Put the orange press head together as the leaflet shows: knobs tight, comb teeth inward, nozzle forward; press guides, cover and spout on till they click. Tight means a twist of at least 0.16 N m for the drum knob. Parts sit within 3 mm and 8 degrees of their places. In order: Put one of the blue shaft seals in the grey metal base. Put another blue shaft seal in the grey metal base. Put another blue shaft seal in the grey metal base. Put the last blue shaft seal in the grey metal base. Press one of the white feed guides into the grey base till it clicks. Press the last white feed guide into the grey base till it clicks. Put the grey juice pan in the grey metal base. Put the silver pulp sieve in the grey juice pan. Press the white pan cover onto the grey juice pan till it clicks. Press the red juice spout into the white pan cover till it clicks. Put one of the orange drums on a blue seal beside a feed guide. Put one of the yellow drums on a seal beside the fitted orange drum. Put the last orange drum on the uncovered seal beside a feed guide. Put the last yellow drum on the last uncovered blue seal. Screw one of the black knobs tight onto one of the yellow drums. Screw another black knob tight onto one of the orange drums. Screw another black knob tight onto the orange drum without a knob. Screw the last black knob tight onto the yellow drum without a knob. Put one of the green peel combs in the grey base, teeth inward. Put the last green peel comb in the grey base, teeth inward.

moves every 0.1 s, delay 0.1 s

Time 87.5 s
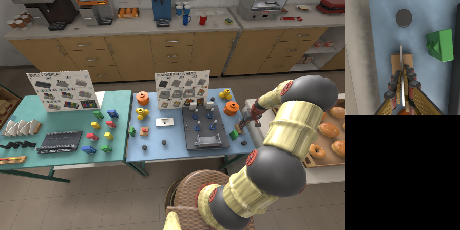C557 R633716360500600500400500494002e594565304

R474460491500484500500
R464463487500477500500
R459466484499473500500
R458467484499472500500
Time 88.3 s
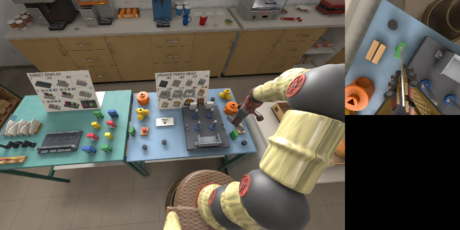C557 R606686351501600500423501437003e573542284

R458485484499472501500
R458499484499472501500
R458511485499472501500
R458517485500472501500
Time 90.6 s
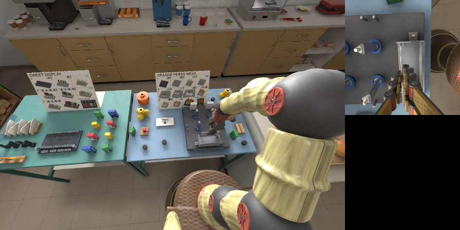C557 R566694337499600500506500400002e557539278

R501505499500500502500
R502503499
R503501499500500499500
R502501499500500497500
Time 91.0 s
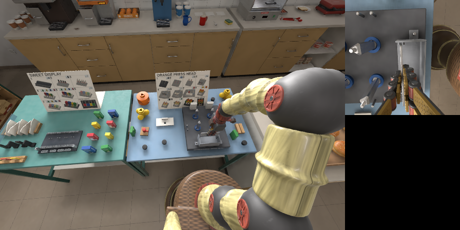C557 R566696337495600499506499400002e559540280

R499502499501500496500
R498504499
R499506499500500498500
R500510499
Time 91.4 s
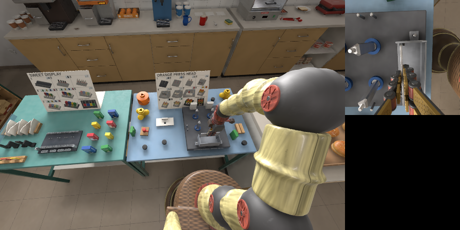C557 R566698337499600500506500400002e558540280

R500513499
R500516499
R501518499
R501515499
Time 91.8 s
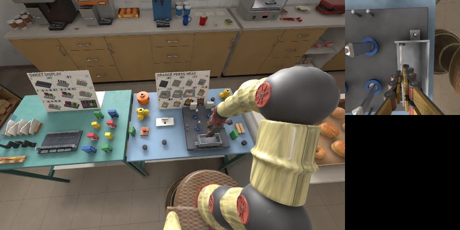C557 R565704337500600499506499400002e558544285

R500510498
R500504498
hold
hold
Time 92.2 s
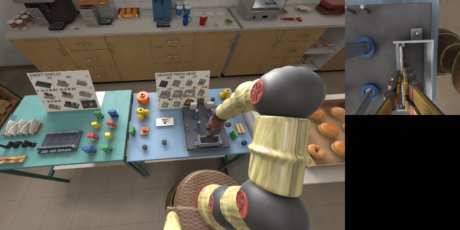C557 R565709337500600499506499400002e558546289

R500499499500500500514
R500499499500500500512
hold
hold
hold
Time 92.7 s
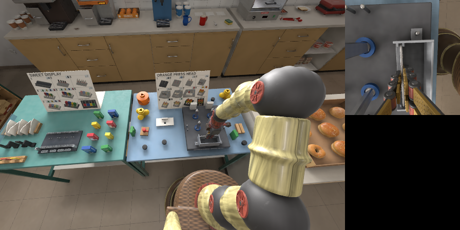C557 R565709337500600499506499400005e558546289

hold
hold
hold
hold
R500487499500500500514
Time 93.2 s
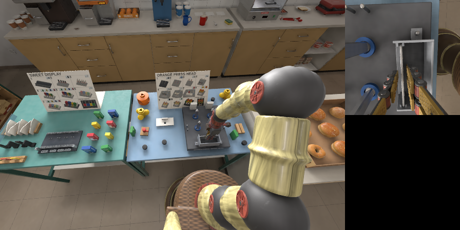C557 R565709337500600499506499400018e558546289

R499475500
R492463504
R484458508
R474459514
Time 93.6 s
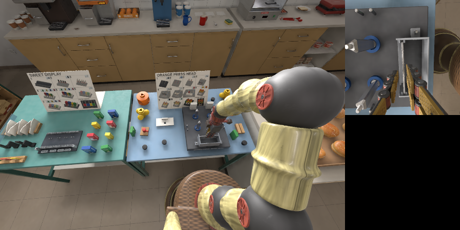C557 R563698338500600500506500400019e557542283

R467465518
R462475522
R460484524
R458499524
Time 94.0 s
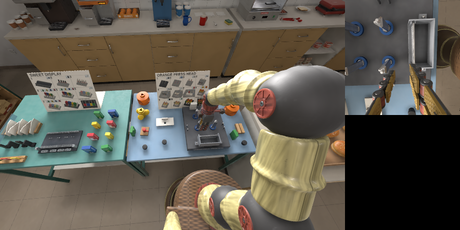C557 R549685347501600500506499400032e551537277

R458512524
R459520524
R459521523
R459521522
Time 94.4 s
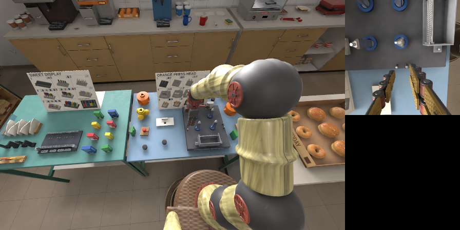C557 R532690357501600499506499400032e544541287

R459522522
R460522523502499502500
R460522523
R460522523501500501500
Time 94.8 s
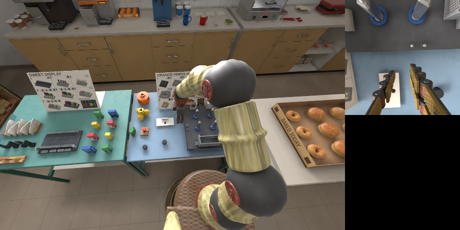C557 R515700367501600500507500400032e535550299

R459522523
R459521523
R461520521
R469517517
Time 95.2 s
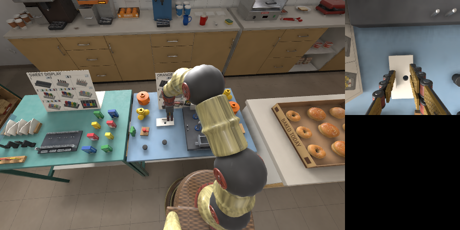C557 R498709377501600499506499400032e525561310

R479512512
R489505506
hold
hold
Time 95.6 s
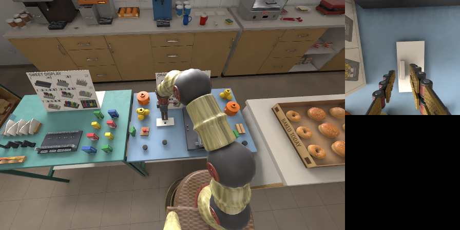C557 R490714382501600500507500400032e520568314

hold
R501509499
R501518499500500501500
R501521499
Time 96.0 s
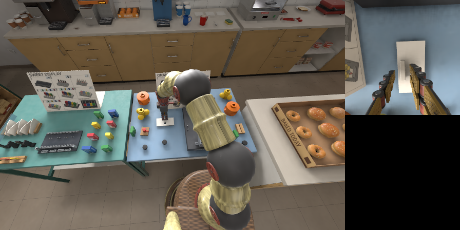C557 R490717382500600500507500400032e519569315

R500515501
R501508499
hold
hold
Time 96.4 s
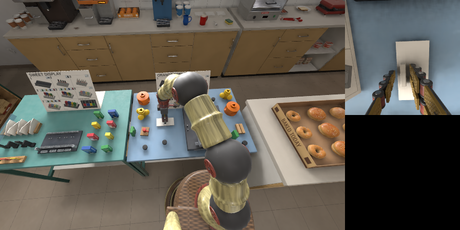C557 R490723382500600500507500400032e518574318

R501500498501500500468
hold
hold
hold
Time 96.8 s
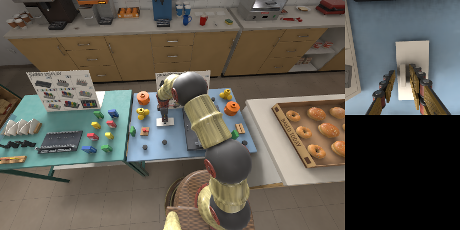C557 R490723382500600500507500400030e518573318

hold
R501499499
hold
hold
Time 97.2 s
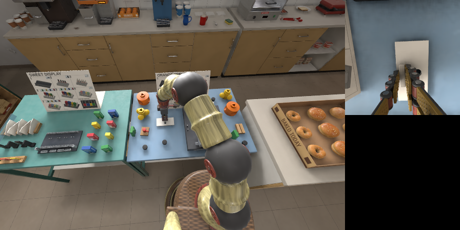C557 R490723382500600500506500400012e518574318

hold
hold
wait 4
R503487498
R506475496
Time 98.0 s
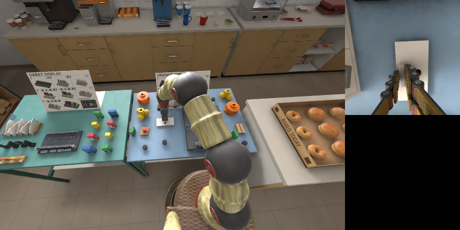C557 R490723382500600501507501400011e518573318

R515464491
R525461484
R532462481
R536465479
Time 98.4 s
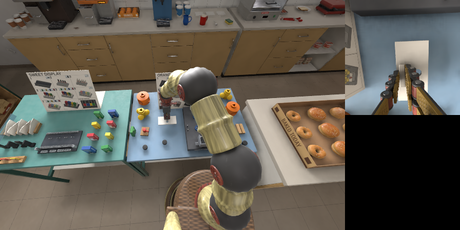C557 R496710378499600501507502400011e524563311

R537467478
R537467479
R537467479
R538467478
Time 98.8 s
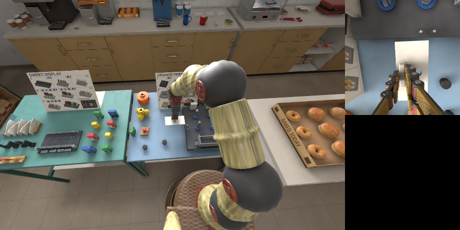C557 R510697370499600502506502400011e533550299

R538466478
R538468478499501499500
R541476477
R543487475
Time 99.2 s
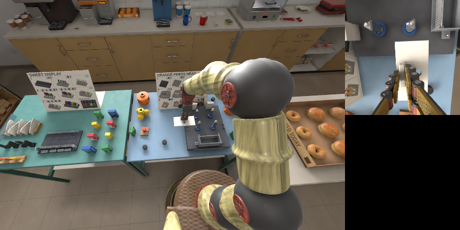C557 R526683361499600501506501400011e542540286

R545498474
R546506474
R545513474
R544517475
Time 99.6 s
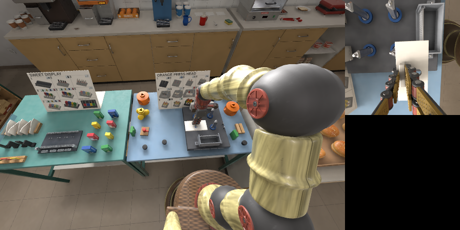C557 R544682351499600501506501400011e549537277

R543519475
R540520477
R531520482
R520516489
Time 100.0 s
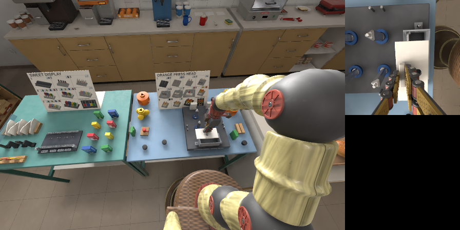C557 R561690340498600501506501400011e555538276

R510509494
hold
hold
hold
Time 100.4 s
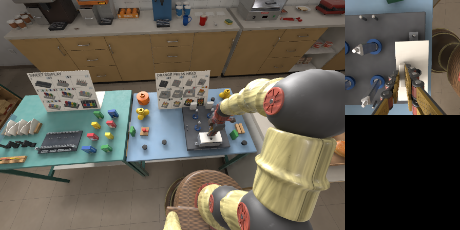C557 R566695337499600500506500400011e557539278

R501502499500500498500
R501506500500500496500
R500508500
R499506500500500499500
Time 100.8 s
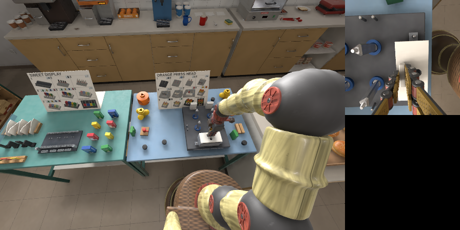C557 R566696337502600500506500400011e557540279

R498503498
R498500498
R500500498500500502500
R501501499500500503500
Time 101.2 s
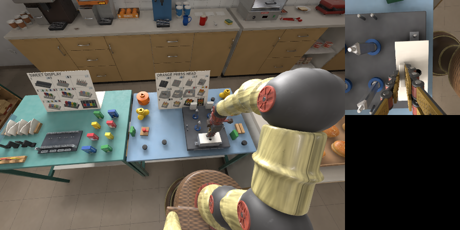C557 R565698337503600500506500400011e556541281

R501503499
R501505498500500501500
R501505498
hold
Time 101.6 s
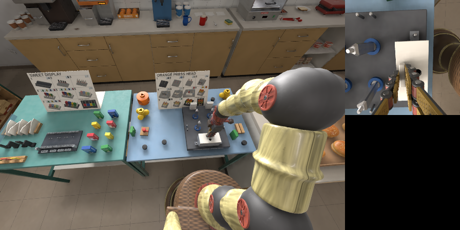C557 R565699338500600500506500400011e557541282

hold
R501502498
R501499498
hold
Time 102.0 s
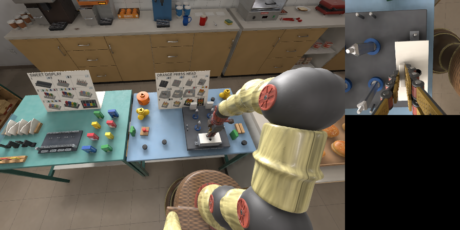C557 R566699338500600500506500400011e558541282

hold
hold
R501500498
R501501498
R501500498
R501499498500500500515
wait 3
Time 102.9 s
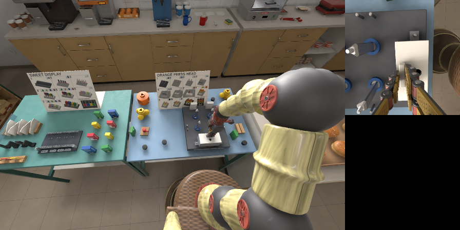C557 R566699337500600500506500400011e558541281

hold
hold
hold
hold
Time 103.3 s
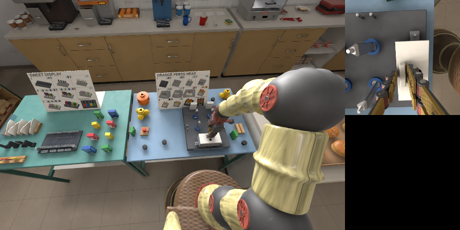C557 R566699337500600500506500400026e558541281

hold
hold
R499489499500500500522
R495478500500501500500
R479476503500502500500
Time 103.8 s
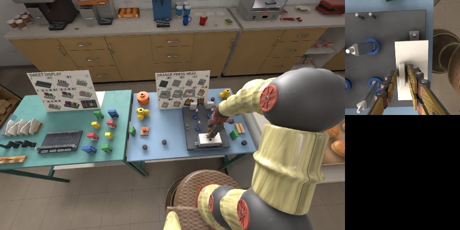C557 R565698337500600500506500400026e557540280

R462482505500504500500
R452493507500505500500
R448501509500506501500
R448507509500506501500
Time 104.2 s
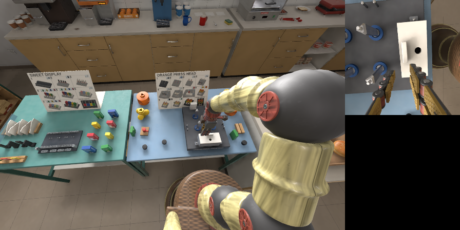C557 R552691340501600500500500400036e551538276

R448509508500506501500
R449509507500506502500
R449509506500506502500
R449509507500506502500
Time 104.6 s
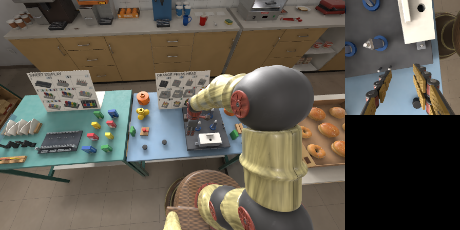C557 R530694343501600500491500400048e543541282

R448509508501506502500
R448509508501506502500
R448509508500505501500
R448509508500505501500
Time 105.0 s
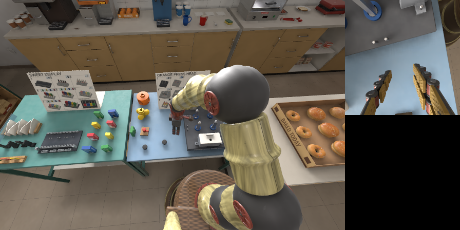C557 R509699347501600500483500402048e532545288

R448509508500506502500
R449509507500506502500
R449509507501506502500
R448509507501506501500
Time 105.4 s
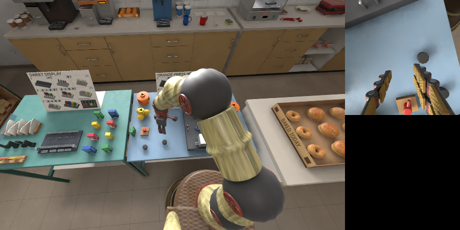C557 R487703350501600499474500403048e520552294

R448509508500506501500
R449509508500506501500
R452508507500505502500
R460506505501504502500
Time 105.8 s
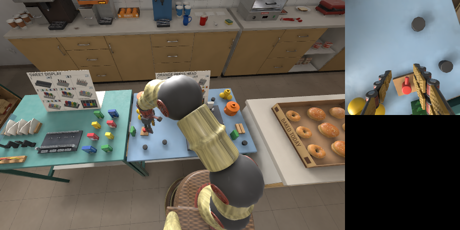C557 R465708354501600499466500406048e508560298

R472504504501503501500
R486501502500502501500
hold
hold
